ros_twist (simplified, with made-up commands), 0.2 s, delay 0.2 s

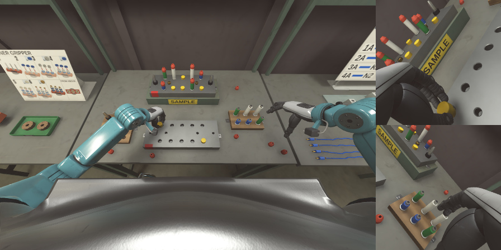R 360 -367 202, 0 0 -100, 98 20 0, 96, tips 15 -12 123, 23 106 124, 6 106 125. L 422 143 92, 0 0 -100, -93 37 0, 17, tips 15 -30 124, 24 -61 125, 7 -62 125. Base. Head 0 60. Camera 97 0 636, 50 0 -87, 0 -100 0

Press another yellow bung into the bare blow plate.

right_twist: {linear: {x: 0.000, y: 0.000, z: 0.000}, angular: {x: 0.00, y: 0.00, z: 0.00}}
right_gripper: {position: 0.096}
right_thumb: {thumb_x: 0.000, thumb_y: 0.000, thumb_z: 0.000}
right_index: {index_x: 0.000, index_y: 0.000, index_z: 0.000}
right_middle: {middle_x: 0.000, middle_y: 0.000, middle_z: 0.000}
left_twist: {linear: {x: 0.036, y: -0.199, z: -0.025}, angular: {x: 0.01, y: -0.03, z: -0.28}}
left_gripper: {position: 0.002}
left_thumb: {thumb_x: 0.005, thumb_y: -0.016, thumb_z: -0.006}
left_index: {index_x: -0.004, index_y: 0.010, index_z: 0.000}
left_middle: {middle_x: -0.001, middle_y: 0.008, middle_z: -0.003}
cmd_vel: {linear: {x: 0.000, y: 0.000}, angular: {z: 0.00}}
head: {pan: 0.00, tilt: 0.00}
